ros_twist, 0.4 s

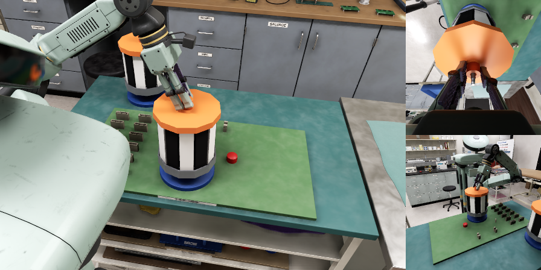R 552 -134 265, 1 -42 -91, 100 5 -1, 28. Base. Camera -50 -342 693, 73 19 -65, 28 -96 3

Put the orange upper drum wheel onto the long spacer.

twist: {linear: {x: 0.001, y: 0.001, z: -0.003}, angular: {x: 0.00, y: 0.00, z: 0.00}}
gripper: {position: 0.000}
cmd_vel: {linear: {x: 0.000, y: 0.000}, angular: {z: 0.000}}
